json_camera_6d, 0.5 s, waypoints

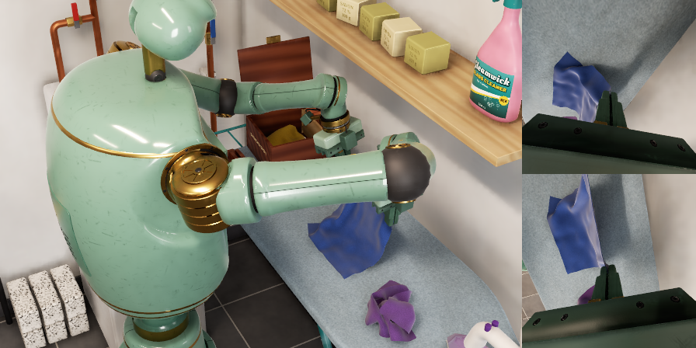R 282 97 1616, 4 66 75, 89 -36 27, 2. L 202 -5 1756, 25 85 47, 79 -46 40, 2. Base. Camera 2016, -1 -82 -58
{"right": {"position": [0.282, 0.097, 1.616], "rotation": [-0.446, -0.663, 0.602, 0.894, -0.359, 0.267], "gripper": 0.002}, "left": {"position": [0.202, -0.005, 1.756], "rotation": [-0.555, -0.273, 0.786, 0.794, -0.455, 0.402], "gripper": 0.002}, "base": [0.000, 0.000, 0.000]}

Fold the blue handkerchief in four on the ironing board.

{"right": {"position": [0.249, 0.080, 1.583], "rotation": [-0.450, -0.662, 0.599, 0.890, -0.389, 0.238], "gripper": 0.000}, "left": {"position": [0.168, -0.023, 1.725], "rotation": [-0.512, -0.284, 0.811, 0.811, -0.471, 0.347], "gripper": 0.000}, "base": [0.000, 0.000, 0.000]}
